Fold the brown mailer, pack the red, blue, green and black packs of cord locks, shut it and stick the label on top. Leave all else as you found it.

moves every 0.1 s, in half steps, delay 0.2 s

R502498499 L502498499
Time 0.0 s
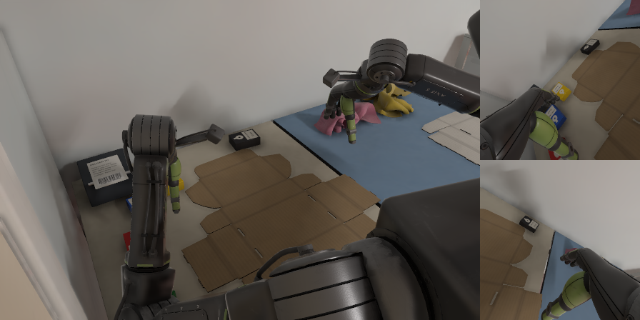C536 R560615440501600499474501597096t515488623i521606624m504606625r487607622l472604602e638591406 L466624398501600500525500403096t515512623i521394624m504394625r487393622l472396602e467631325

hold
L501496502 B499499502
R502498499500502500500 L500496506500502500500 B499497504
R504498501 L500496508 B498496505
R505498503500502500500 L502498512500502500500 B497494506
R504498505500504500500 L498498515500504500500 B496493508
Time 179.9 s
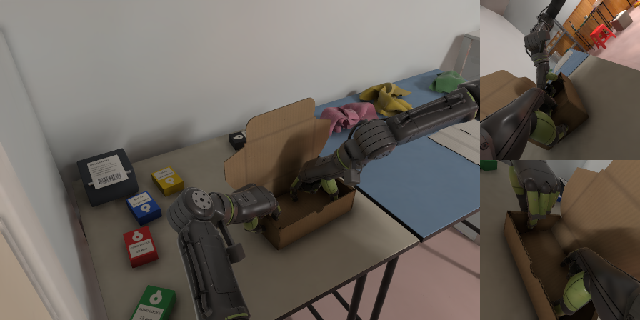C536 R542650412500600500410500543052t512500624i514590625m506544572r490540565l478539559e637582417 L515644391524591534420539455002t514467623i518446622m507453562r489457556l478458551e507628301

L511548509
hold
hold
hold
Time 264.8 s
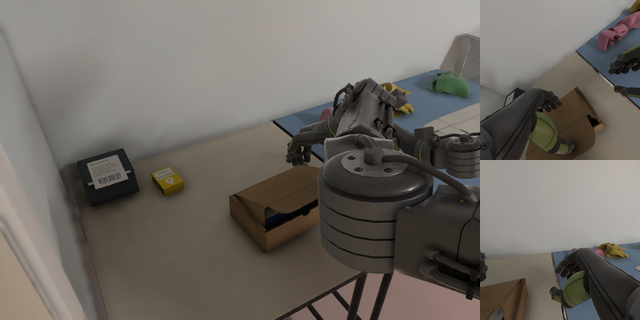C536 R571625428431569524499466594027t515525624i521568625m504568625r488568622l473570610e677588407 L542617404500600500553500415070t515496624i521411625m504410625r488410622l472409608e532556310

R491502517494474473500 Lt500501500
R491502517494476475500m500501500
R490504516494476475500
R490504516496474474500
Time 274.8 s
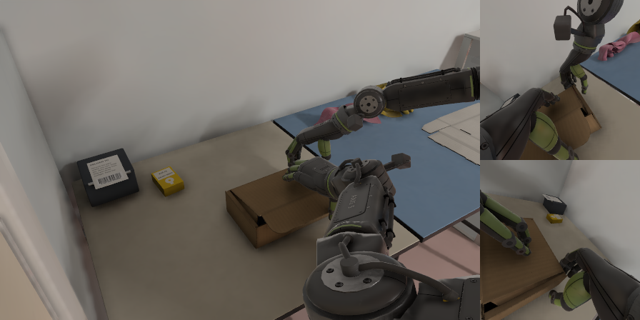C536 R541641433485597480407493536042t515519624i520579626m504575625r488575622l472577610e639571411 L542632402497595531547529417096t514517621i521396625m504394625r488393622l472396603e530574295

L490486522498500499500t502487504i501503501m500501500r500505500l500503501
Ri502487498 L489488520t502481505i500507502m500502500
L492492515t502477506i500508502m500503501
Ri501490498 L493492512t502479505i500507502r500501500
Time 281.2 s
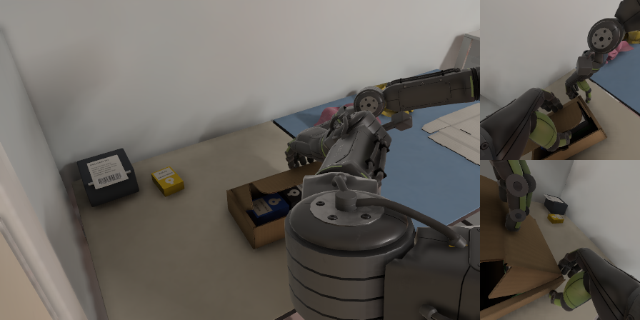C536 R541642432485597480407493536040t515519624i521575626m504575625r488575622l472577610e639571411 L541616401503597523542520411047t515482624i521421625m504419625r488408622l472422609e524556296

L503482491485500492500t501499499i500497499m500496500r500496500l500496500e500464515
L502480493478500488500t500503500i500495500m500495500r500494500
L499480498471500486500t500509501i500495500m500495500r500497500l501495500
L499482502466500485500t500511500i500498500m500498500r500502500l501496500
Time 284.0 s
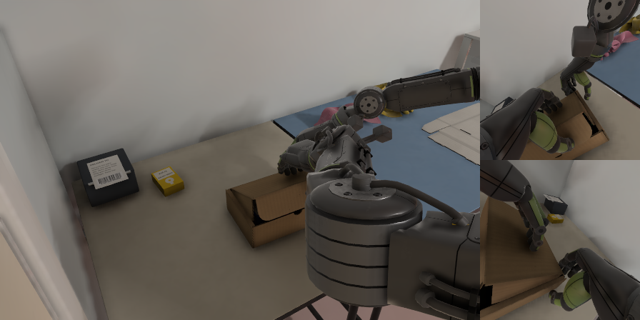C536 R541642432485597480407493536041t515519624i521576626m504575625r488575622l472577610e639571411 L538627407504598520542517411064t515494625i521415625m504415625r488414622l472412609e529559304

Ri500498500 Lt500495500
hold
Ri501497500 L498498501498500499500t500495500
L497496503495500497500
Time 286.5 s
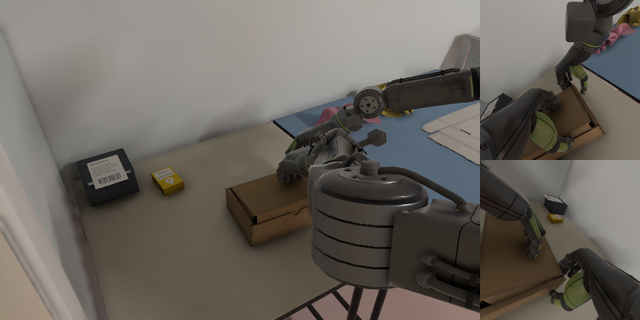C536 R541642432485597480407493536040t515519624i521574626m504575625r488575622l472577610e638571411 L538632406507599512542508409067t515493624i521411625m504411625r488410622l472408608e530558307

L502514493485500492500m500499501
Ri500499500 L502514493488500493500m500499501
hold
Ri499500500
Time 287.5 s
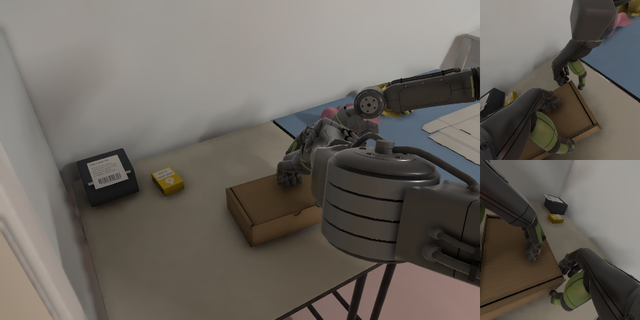C536 R541642432485597480407493536040t515519624i521573625m504575625r488575622l472577610e638571410 L538633406512599502542496409072t515497624i521410625m504410625r488409622l472407608e534556311

R505450509500502500500 L484468488497510503500t500498500i500503500m500502500r500502500l500504501
R506448505498506501500i500501500 L468460491500518508500t500496500i500504500m500504499r500504500l500504501
R508458498498510501500t500497500i500503500m500502500r500503500l500502500 L453464491502526512500t500497500i500501500m500501499r500506500l500505500
R507472488498518501500t500496500i500504500m500503500r500504500l500504500 L441470493502530514500t500488500i500506500m500504499r500506500l500504500
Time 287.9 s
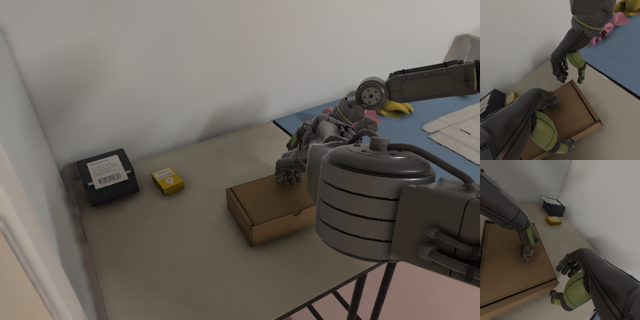C536 R542635434485597480407493536040t515519624i521574625m504575625r488575622l472577610e641568413 L536630404512599499539495408070t515496624i521411625m504410626r488410622l472410609e532553310

R502482480497524503500t500497500i500502500r500502500l500502500 L439472494503532516500t499496500i500505500m500507500r500505500l500505500
R503488476495526504500t501496500i500504500m500504500r500503500l500504500e511482509 L439474494503532516500t499496500i500505500m500505500r500505500l500505500
R503488474494526502500t501498500i500502500m500502500r500502500l500502500 L439474494503532516500t500497500i500505500m500507500r500505500l500505500
R503488476494526502500t500496500i500504500m500504500r500505500l500504500 L439474494505532515500i500505500m500505500r500505500l500505500
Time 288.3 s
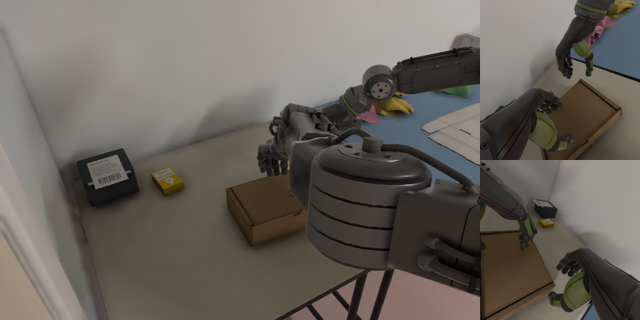C536 R543629433481596480412493547046t514516624i521577625m504577625r488578622l472580610e645563416 L524624404501600500519499402056t515487625i521417625m504415625r488417622l472416609e529552307

R504490474494528502500t500498500i500502500m500502500r500502500l500501500 L439474494505532515500t500494500i500505500m500505500r500505500l500505500
R505490475494528502500t500495500i500505500m500505500r500504500l500504500 L448478493502528514500t500496500i500505500m500505500r500505500l500505500
R503490476496526501500t500498500i500502500m500502500r500501500l500501500 L460482493502522512500t500496500i500505500m500505500r500505500
R503490476497526503500t500495500i500505500m500505500r500505500l500504499 L475486495503514510500t500496500i500504500m500505500
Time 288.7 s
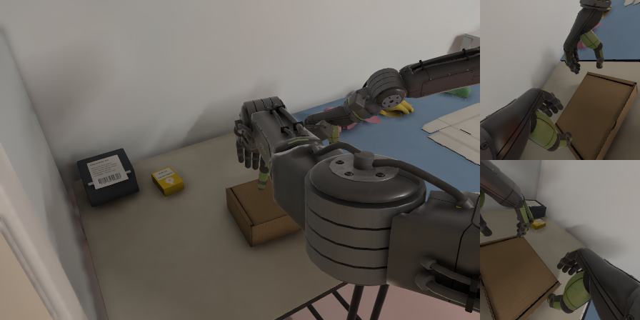C536 R543627428476595480423494564053t515513624i521581625m504581625r487582622l472584610e647562417 L511619404491600504496503400046t515484625i521423625m504422625r488424622l472423609e529554305

R503490474495528504500t500498500i500501500m500501500r500502500l500501500 L489492497502508506500t500495499m500501500
R505490475494528502500t500495500i500505500m500505500r500505500l501502500 Lt500499500m500501500
R503488474494526502500t500498500i500501500m500501500r500502500l500502500 Lt500496500i500503500m500501500
R503490476496524501500t500494500i500506500m500506500r500506500l500505498 Lt499500500i500501500
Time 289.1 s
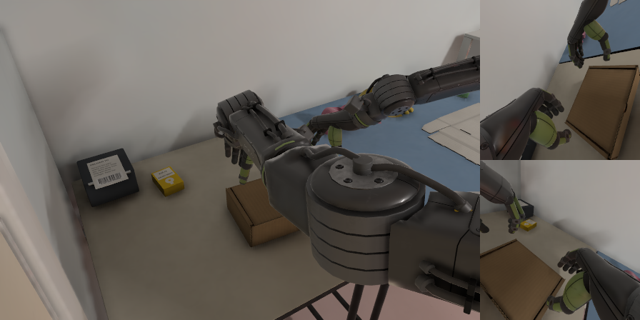C536 R543626423471594483438495578062t515508624i521586625m504586625r487586622l472588609e648565416 L504616403485599506484504401035t515478624i521428625m504428625r488428622l472426609e530555306

R501490477497524503500l500505498
R502490479497520503500e486504494 Lt500501500i500499500
R502494485498514501500e486498496
R501494491498508501500
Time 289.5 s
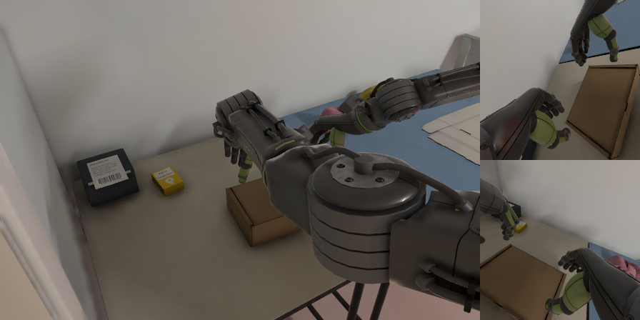C536 R544623418466593486454497589073t515503624i521591625m504591626r487591622l473590609e647568415 L504616403485599506483504401033t515477624i521430625m504429625r488428622l472426609e530555307

hold
hold
hold
hold
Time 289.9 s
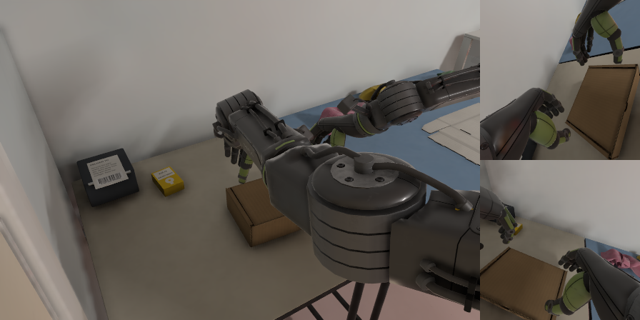C536 R544623416464592487460498592075t515502624i521592625m504592625r487592622l473591608e646568415 L504616403485599506483504401033t515477624i521429625m504429625r488428622l472426609e530555307

hold
L505496494
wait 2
L501496498
hold
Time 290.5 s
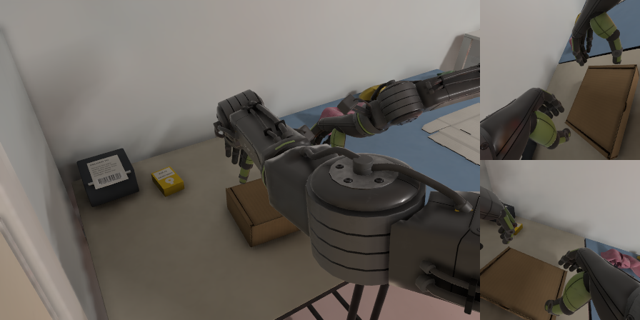C536 R544623416464593487460498592075t515502624i521592625m504592625r487592622l473591608e646568415 L504616403485599506483504401033t515477624i521429625m504429625r488428622l472426609e530555306

hold
Le506512505
Le507522504
Le510530505
Le511528507
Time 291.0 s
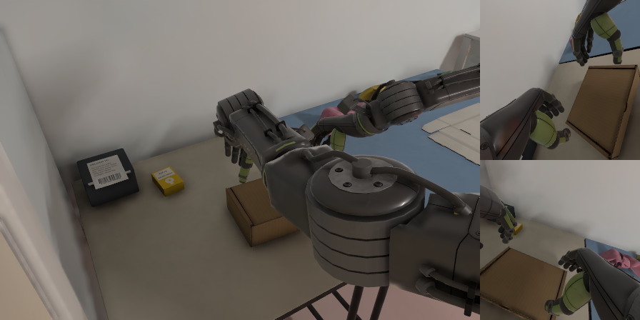C536 R544623417464593487460498592075t515502624i521592625m504592625r487592622l473591608e646568415 L504616403485599506483504401033t515477624i521429625m504429625r488428622l472426609e530556306

Le513530509
Le514528510
Le517528509
L501498496e518526511
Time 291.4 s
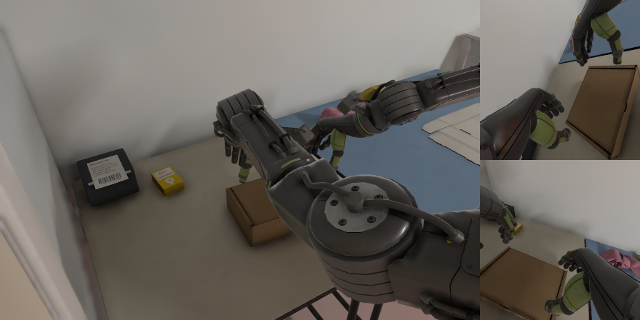C536 R544623417464593487460498592075t515502624i521592625m504592625r487592622l473591608e646568415 L504616403485599506483504401033t515477624i521429625m504429625r488428622l472426609e531562306

Le519524513
Le519522515
Le522520516
Le522518518
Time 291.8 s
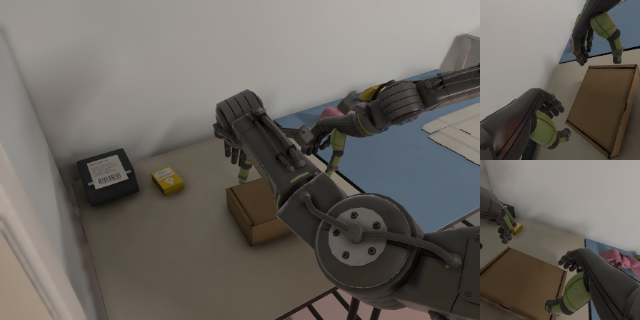C536 R544623417464593487460498592075t515502624i521592625m504592625r487592622l473591608e646567415 L504616403485599506483504401033t515477624i521429625m504429625r488428622l472426609e534568307

Le522516518
Le523514520
Le523510520
hold
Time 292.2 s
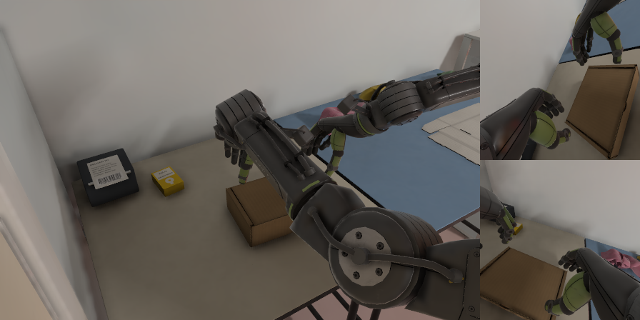C536 R544623417464593487460498592075t515502624i521592625m504592625r487592622l473591608e646568415 L504616403485599506483504401033t515477624i521429625m504429625r488428622l472426609e539573310

L501498496
L501498496
hold
hold
R501498498
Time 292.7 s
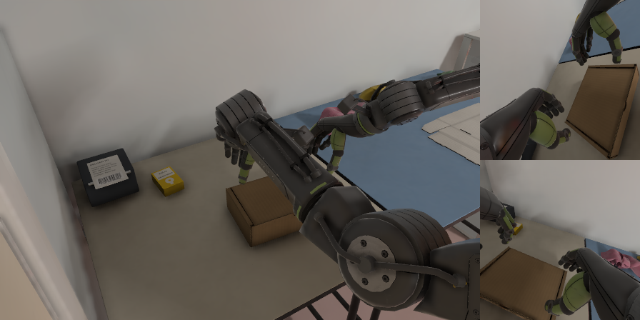C536 R544623417464593487460498592075t515502624i521592625m504592625r487592622l473591608e646568415 L504616403485599506483504401033t515477624i521429625m504429625r488428622l472426609e542575311

R501498496 L502498493 B501500499
R501498491 L503498489500498500500 B502500498
R500498487500498500500 L502498485 B504500497
R499498484 L500496481 B505500496
R499498482499498498500 L500496479500498500500 B506499494
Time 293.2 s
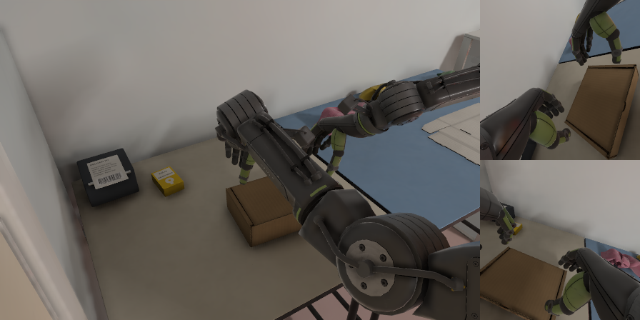C536 R544623416464592487460498592075t515502624i521592625m504592625r487592622l473591608e646568415 L505616403485599506484504401033t515477624i521429625m504429625r488428622l472426609e541576311

R500498479500496500500 L501498475500496500500 B507499493
R501498477 L503498470500496500500 B509500492
R502500472502496499500 L503498468 B510500492
R498498467 L501498464500496500500 B511499490
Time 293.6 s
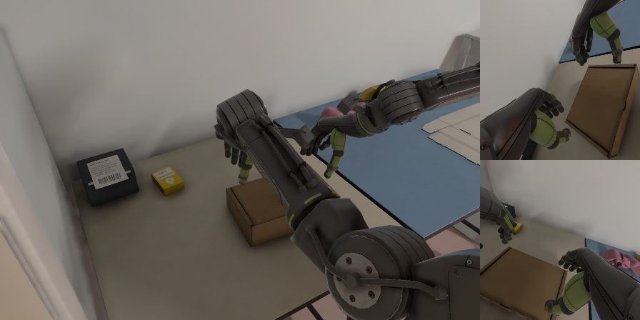C536 R544623416464592486460498592075t515502624i521592625m504592625r487592622l473591608e645568416 L504616403485599506484504401033t515477624i521429625m504429625r488428622l472426609e539580310

R499498469500496500500 L500498460 B512499489
R500498466500496500500 L504498457500496500500 B513499488
R500498465500494500500 L504498457500494500500 B513499488
R500498460500494500500 L502498453498494501500 B514499488
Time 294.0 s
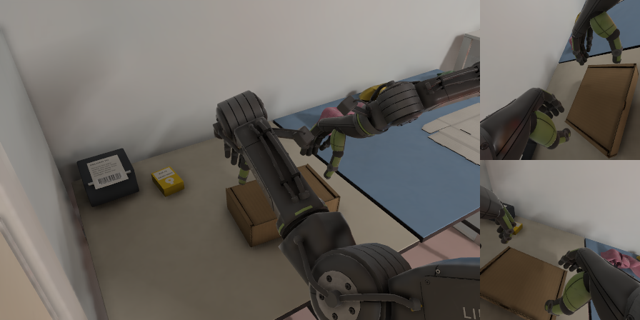C536 R544623416465593487460498592075t515502624i521592625m504592625r487592622l473591608e645569419 L504616403485599507483504402033t515477624i521429625m504429625r488428622l472426609e535586310

R500498458500494500500 L502496451500494500500 B515499487
R499498456500494500500e489500497 L504498451499494498500 B516499486
R500498458500494500500 L503500449499494498500 B516499485
R500498458500494500500 L503498449500494500500 B517499485
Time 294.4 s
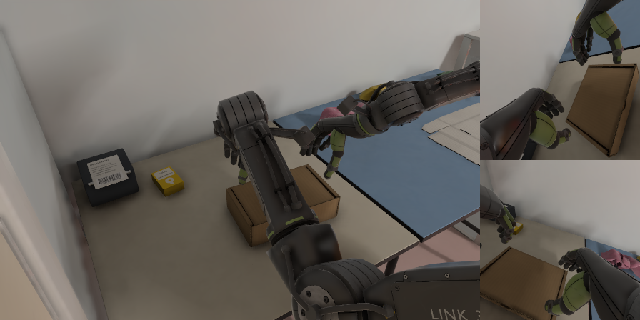C536 R543623416465593487460498591075t515502624i521592625m504592625r487592622l473591608e644571422 L504616402485599506484504401033t515477624i521429625m504429625r488428622l472426609e530591309

R500498454500494500500 L504498446500494500500 B517499485
R500498454500494500500 L504498446498494501500 B517499485
R501498456500494500500 L503498447498494501500 B517499485
R501498456500494500500 L503496447500494500500 B517499484
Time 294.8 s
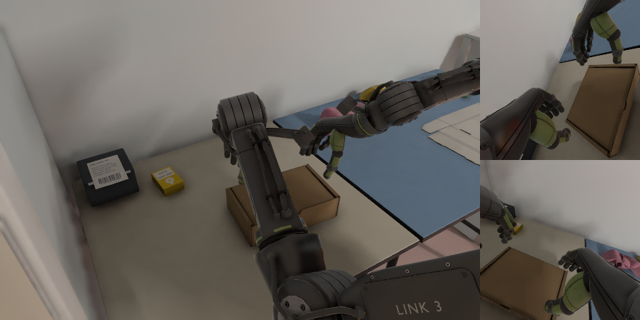C536 R543623416465593487460498592075t515502624i521592625m504592625r487592622l473591608e642571426 L504616403485599506484504401033t515477624i521429625m504429625r488428622l472426609e525596309

R499500456500494500500 L504498446500494500500 B517499484
R499498454500494500500e484502495 L505498448500494500500 B516499485
R499498456500494500500 L503498449 B516499486
R500496458500494500500 L503498449500496500500 B516499486
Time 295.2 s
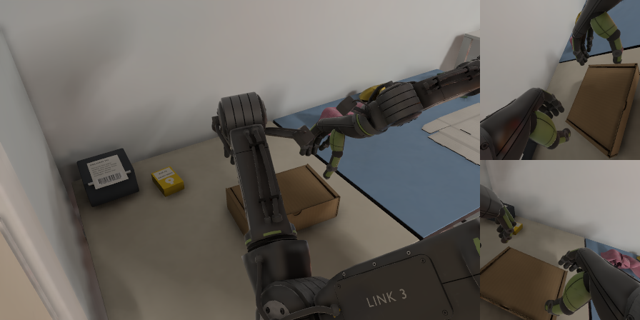C536 R543623416465593487460498592075t515502624i521592625m504592625r487592622l473591608e641574429 L504616403485599506484504401033t515477624i521429625m504429625r488428622l472426609e520600310

R502500460500494500500 L504498453498494501500 B516499486
R501500462500494500500 L505498455498494501500 B515499487
R501498464500494500500 L505498456500494500500 B514499487
R502498466500496500500 L504498459 B513499488
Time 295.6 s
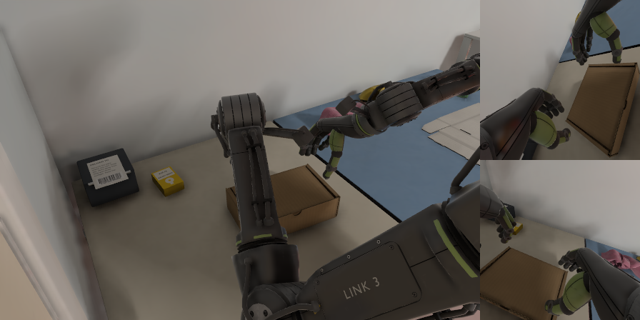C536 R543623416465593487460498592075t515502624i521592625m504592625r487592622l473591608e639575433 L504616403485599506484504401033t515477624i521429625m504429625r488428622l472426609e516602310

R502498466500496500500 L503498463499496498500 B512499489
R501498470500496500500 L501498464 B511499490
R500498473500496500500e489498499 L505498467500496500500 B510499491
R501498475498496501500 L504496472 B509500492
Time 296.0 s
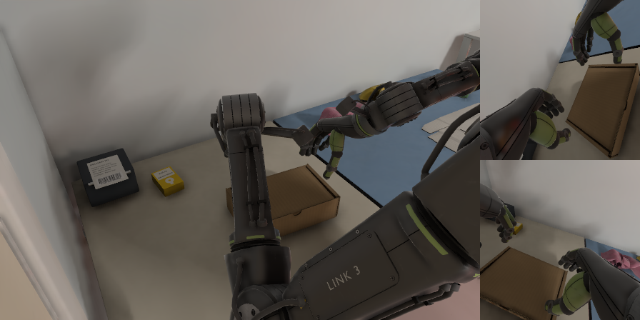C536 R543623416465593487460498592075t515502624i521592625m504592625r487592622l473591608e638576436 L504616403486599506484504401033t515477624i521429625m504429625r488428622l472426609e512603310

R502498479 L503498476498496501500 B508500493
R501498483500498500500 L502498479 B507500493
R502498487 L503498482500498500500 B506499495
R503498489500498500500 L504496486 B504500496
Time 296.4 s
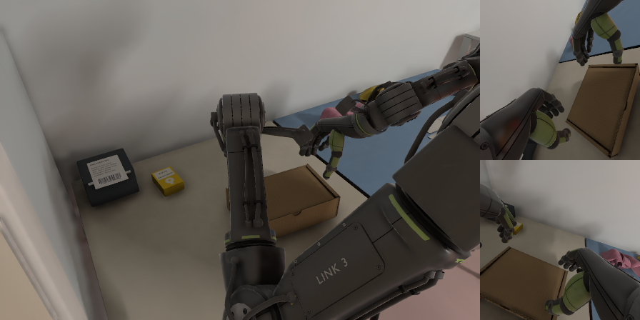C536 R543623416465593486460498592075t515502624i521592625m504592625r487592622l473591608e637577438 L504616403485599506484503401033t515477624i521429625m504429625r488428622l472426609e510603310

R501498491 L503498491 B503500497
hold
hold
hold
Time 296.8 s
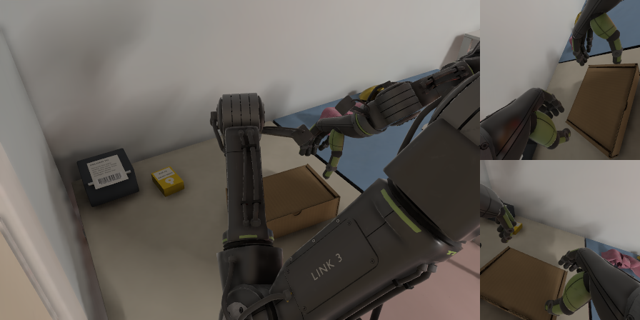C536 R543623417465593487460498592075t515502624i521592625m504592625r487592622l473591608e636577439 L504616403485599506483504401033t515477624i521429625m504429625r488428622l472426609e509603310

L504496499
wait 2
L486498496504496501500
L467500489511494501500
L442504480519490500500
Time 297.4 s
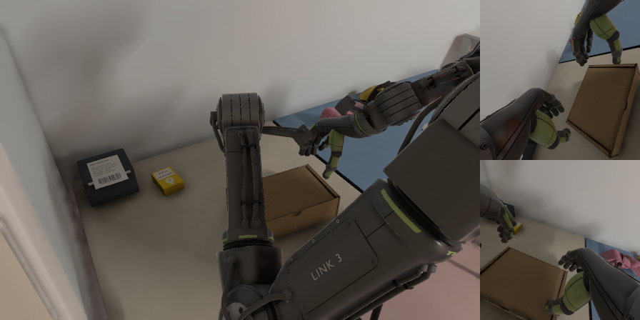C536 R543623417465593487460498592075t515502624i521592625m504592625r487592622l473591608e636577439 L504616403486599506484504401033t515477624i521429625m504429625r488428622l472426609e509603310

L421506476527484500500
L410508473532482501500
L408508474532482503500
L406508474530482503500e525508467
